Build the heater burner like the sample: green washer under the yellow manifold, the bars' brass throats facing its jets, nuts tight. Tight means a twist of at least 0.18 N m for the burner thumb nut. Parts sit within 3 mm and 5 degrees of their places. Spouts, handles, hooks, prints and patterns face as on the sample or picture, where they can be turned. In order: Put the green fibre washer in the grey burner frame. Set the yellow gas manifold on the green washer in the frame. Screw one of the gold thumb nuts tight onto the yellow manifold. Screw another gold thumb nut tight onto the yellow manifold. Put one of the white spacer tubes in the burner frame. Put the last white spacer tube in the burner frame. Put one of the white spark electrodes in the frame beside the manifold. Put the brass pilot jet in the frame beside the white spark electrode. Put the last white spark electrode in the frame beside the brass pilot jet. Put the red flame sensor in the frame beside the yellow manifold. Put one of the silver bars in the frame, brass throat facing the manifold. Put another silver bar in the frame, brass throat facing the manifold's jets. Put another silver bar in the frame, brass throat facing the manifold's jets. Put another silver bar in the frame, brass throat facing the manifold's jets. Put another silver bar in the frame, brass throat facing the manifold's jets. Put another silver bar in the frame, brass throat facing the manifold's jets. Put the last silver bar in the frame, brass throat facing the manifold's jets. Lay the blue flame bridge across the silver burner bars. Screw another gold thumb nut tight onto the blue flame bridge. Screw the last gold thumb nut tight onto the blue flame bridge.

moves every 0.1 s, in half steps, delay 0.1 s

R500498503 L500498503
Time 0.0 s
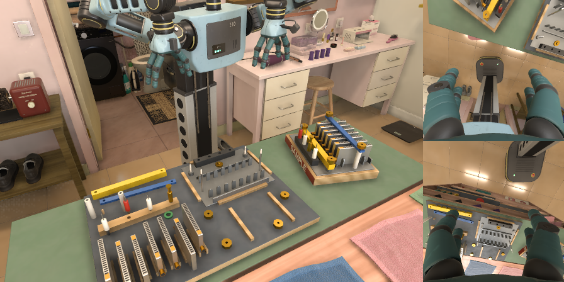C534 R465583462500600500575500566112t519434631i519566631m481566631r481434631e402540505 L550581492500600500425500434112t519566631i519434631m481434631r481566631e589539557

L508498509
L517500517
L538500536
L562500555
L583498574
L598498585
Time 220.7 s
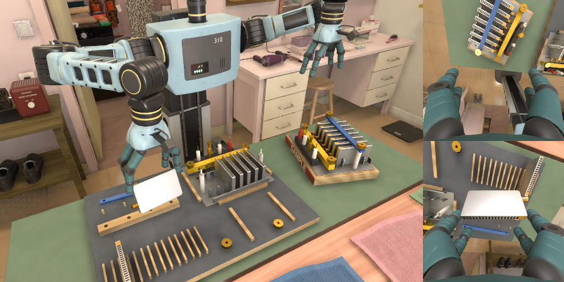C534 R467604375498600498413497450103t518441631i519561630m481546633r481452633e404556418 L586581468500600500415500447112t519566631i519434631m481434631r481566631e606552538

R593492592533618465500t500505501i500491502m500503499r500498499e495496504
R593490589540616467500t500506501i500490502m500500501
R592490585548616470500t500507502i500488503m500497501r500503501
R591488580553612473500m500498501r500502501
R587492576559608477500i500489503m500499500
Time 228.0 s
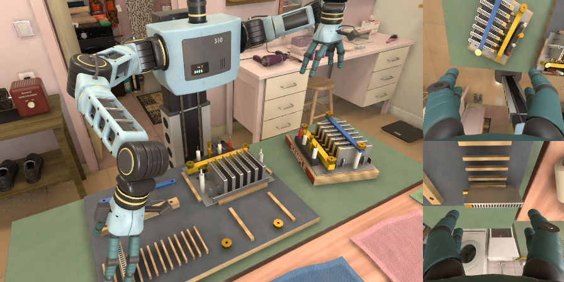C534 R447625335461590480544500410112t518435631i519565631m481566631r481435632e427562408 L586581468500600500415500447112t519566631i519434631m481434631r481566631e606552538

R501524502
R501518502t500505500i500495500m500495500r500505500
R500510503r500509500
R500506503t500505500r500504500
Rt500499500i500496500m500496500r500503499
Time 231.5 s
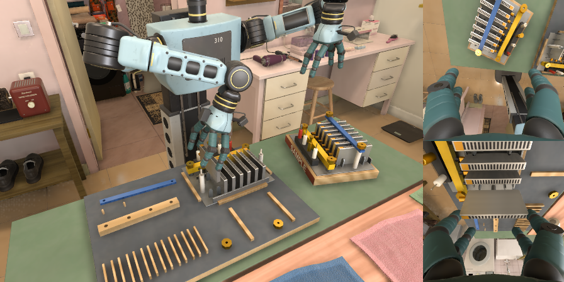C534 R492616402460589480544500410102t518442631i519560631m481540634r481460634e440545411 L586581468500600500415500447112t519566631i519434631m481434631r481566631e606552538

R498512504t500507501i500487502m500508499r500492499
Rt500506501i500490502m500510499r500490499
Rt500504501i500492502m500510499r500490499
R498498501502500499500i500493501m500508499r500492499
Rt500503501i500494501m500506499r500494499
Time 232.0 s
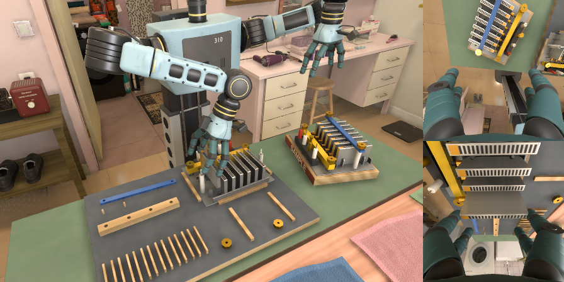C534 R492620402461590480544500410103t518441630i519560631m481549633r481451633e440547411 L586581468500600500415500447112t519566631i519434631m481434631r481566631e606552538

Rt500507501i500488502m500499500r500501500
Rt500511502i500483503m500492501r500508501
Rt500513502i500480503m500488501r500512501
Rt500512502i500482503m500492501r500508501
R496500501t500509502i500485503m500499500r500501500
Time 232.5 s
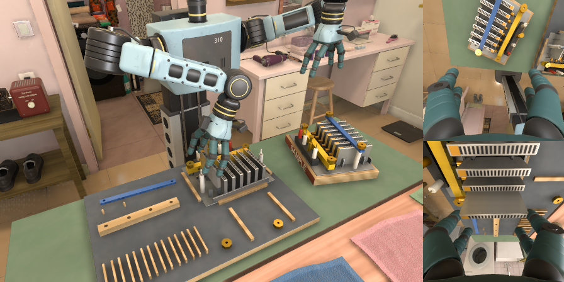C534 R492620402461590481544500410102t518441630i519560631m481544633r481456633e440547410 L586581468500600500415500447112t519566631i519434631m481434631r481566631e606552538

Rt500507502i500488503m500505500r500495500
Rt500505501i500491502m500508499r500492499
Rt500504501i500492502m500508499r500492499
R498498501t500505501
Rt500507502i500488502m500499500r500501500
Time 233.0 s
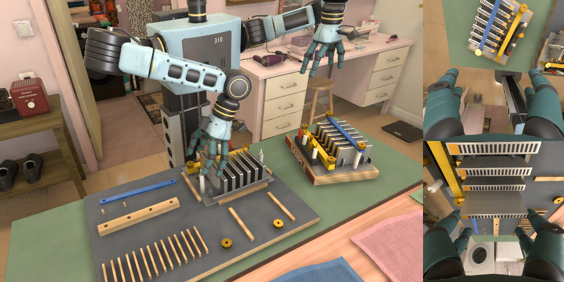C534 R491620402461590481544500410104t518441630i519560631m481549633r481451633e440547410 L586581468500600500415500447112t519566631i519434631m481434631r481566631e606552538

R498500501497500503500t500510502i500483503m500494501r500506501
R501502502494502508500t500512502i500481503m500491501r500509501
R501506502493502511500i500483503
R503510503t500510502i500484503m500498500r500502500
R501512502t500508502i500487503m500503500r500497500
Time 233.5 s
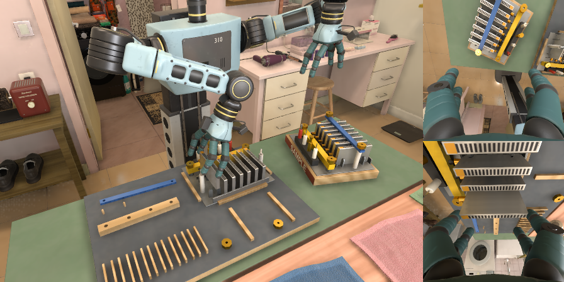C534 R492621402457588479544500410102t518441631i519560631m481543633r481457633e443547411 L586581468500600500415500447112t519566631i519434631m481434631r481566631e606552538

R498514501t500506501i500490502m500507499r500493499
R497520500t500505501i500492502m500508499r500492499
R497530503t500504501m500507499
R498536501t500506502i500490502m500502500r500498500
R498536501t500508502i500485503m500496501r500504501
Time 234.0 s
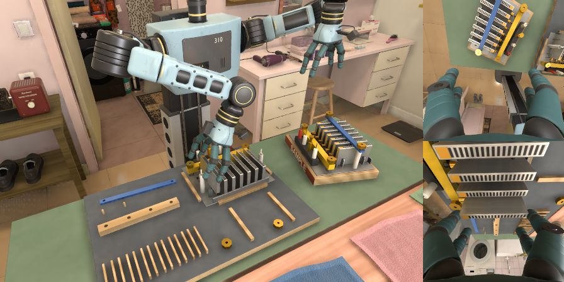C534 R492625402456587478544500410104t518441630i519561631m481551632r481450632e445550410 L586581468500600500415500447112t519566631i519434631m481434631r481566631e606552538

R498526501t500512502i500481503m500491501r500509501
R497514503t500514502i500476503m500486501r500513501
Rt500515502m500488500r500512500
R498500501t500513502i500479503m500495500r500505500
Rt500509502i500484503m500504500r500496500
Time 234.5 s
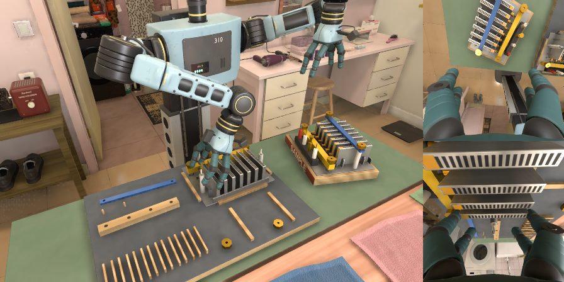C534 R492630402456587478544500410102t518442631i519560631m481538634r481462633e446552409 L586581468500600500415500447112t519566631i519434631m481434631r481566631e606552538

Rt500507502i500488503m500510500r500490500
Rt500504501i500494502m500504500r500496500
R498498501t500501500i500499500m500496500r500504500
R497496503t500498500i500502500m500496500r500504500
R497492503t500496500i500504500m500499500r500501500
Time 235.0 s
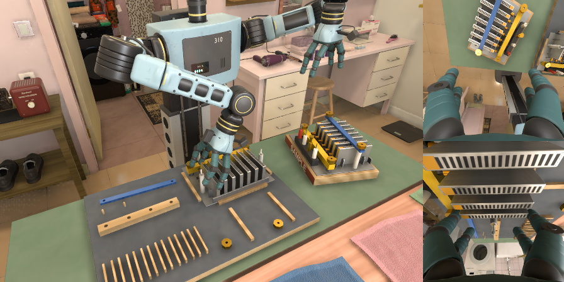C534 R492630402456587478544499410104t518441631i519561631m481542634r481458634e446552409 L586581468500600500415500447112t519566631i519434631m481434631r481566631e606552538

R498484501t500492500i500506500m500516500r500484500
R498472501t500494500i500504500m500522499r500478499
R498462501t500498500m500520498r500480498
R497458503i500499500m500512497r500488497
R497464503i500499501m500506498r500494498
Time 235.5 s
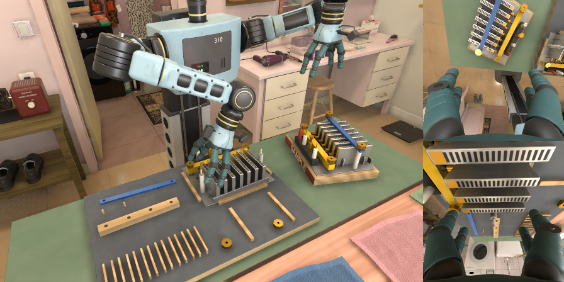C534 R492625402456587478544499410112t518434631i519567630m481561633r481440633e444549410 L586581468500600500415500447112t519566631i519434631m481434631r481566631e606552538

hold
Rr500498499
Ri500499500
hold
hold
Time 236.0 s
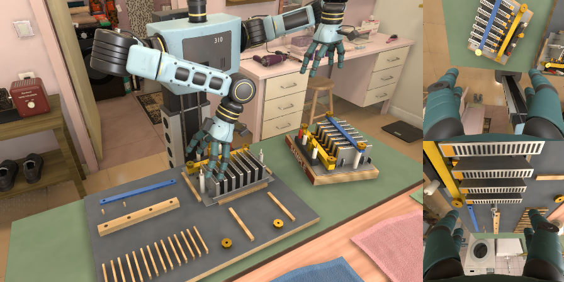C534 R492621402456587478544499410112t518434631i519565631m481564632r481435631e444548410 L586581468500600500415500447112t519566631i519434631m481434631r481566631e606552538

hold
hold
Ri500501500m500501499r500499500
hold
hold
Rm500501500
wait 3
R496488501
R491478502500500497500t500506500i500494500m500494500r500507500e488486505
R469482503504502489500t500513500i500488500m500488500r500513500e451488504
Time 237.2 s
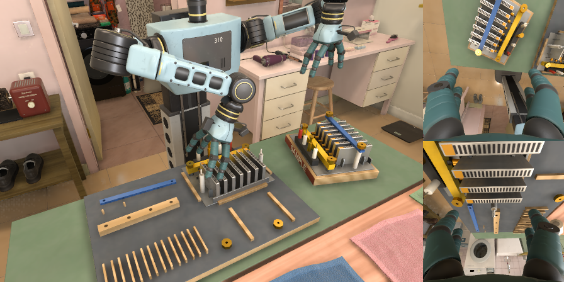C534 R492620402456587478544499410112t518436631i519565631m481565631r481435631e443547411 L586581468500600500415500447112t519566631i519434631m481434631r481566631e606552538

R441498505507502481500t500513500i500488500m500488500r500512500
R414522507511504475500t500512500i500489500m500489500r500511500
R398544510512504471500t500512497i500489500m500489500r500512500
R393556509514504467500t500512491i500489497m500489497r500512495
R394560511516504466500t500516485i500489492m500489492r500511490e338580555
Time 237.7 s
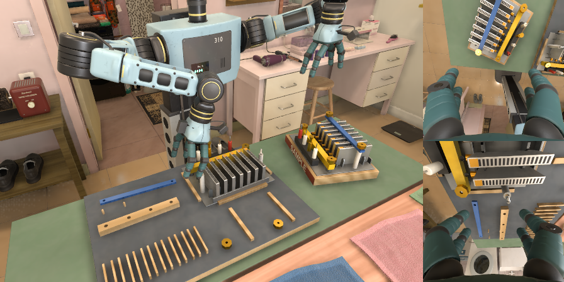C534 R477624403471594485542499409078t518455630i519549631m481549631r481452631e423549412 L586581468500600500415500447112t519566631i519434631m481434631r481566631e606552538

R395560512516504466500t500515484i500486485m500486485r500517482e341594579
R395560512514504467500t501512487i500485483m500484483r500514484e355598598
R401558513512506471500t500509492i500487486m500487486r500512488
R412554511511506475500t500508496i500491490m500491490r500509492
R441546508507504484500t500509499i500491495m500492495r500508496
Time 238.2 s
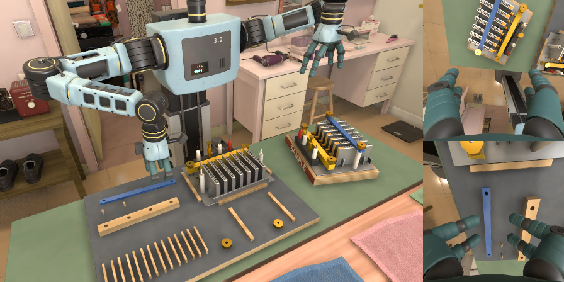C534 R454638405497600498538499408035t519476610i519527612m481527612r481474611e385571433 L586581468500600500415500447112t519566631i519434631m481434631r481566631e606552538

R470536504t500506499i500491497m500491497r500509497
R488522502t500502499i500498499m500498499r500501499
Rt500506497i500493496m500493496r500506496
Rt500502499i500497498m500497498r500503498
R500498503t500504498i500491496m500491496r500509496
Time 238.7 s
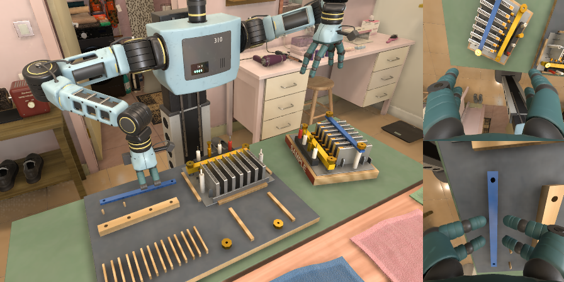C534 R450643405500600500538500407018t519485607i519519608m481519608r481482607e382574438 L586581468500600500415500447112t519566631i519434631m481434631r481566631e606552537

Rt500498502i500499502m500499502r500501502
Ri500500502m500500502
hold
R501498502
R501498502
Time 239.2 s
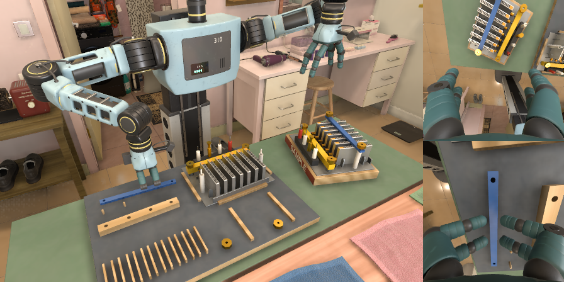C534 R450643405500600500538500407018t519483609i519517609m481517609r481483609e382574438 L586581468500600500415500447112t519566631i519434631m481434631r481566631e606552538

R501498502
hold
hold
R501510502
R500518503
R500528503
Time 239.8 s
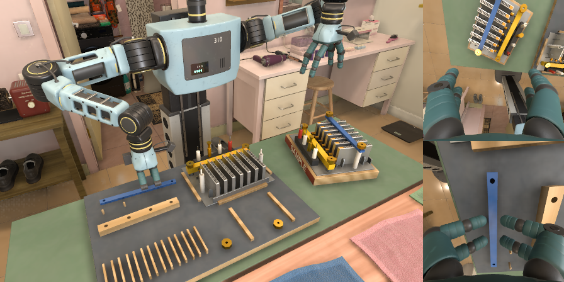C534 R450644405500600500538500407018t519483609i519517609m481517609r481483609e382574437 L586581468500600500415500447112t519566631i519434631m481434631r481566631e606552538

R500528503
R501524502
R500518503t500505500i500495500m500495500r500505500
R498512501
R498506501t500505500i500495500m500495500r500505500
